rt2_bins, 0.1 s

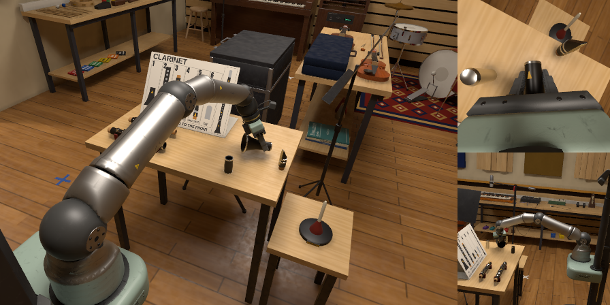R 766 -180 796, 12 -44 -89, -86 -50 13, 35. Base. Camera -228 -403 1467, 77 28 -58, 38 -92 6

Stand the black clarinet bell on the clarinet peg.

0 128 128 129 128 128 128 255 128 128 128
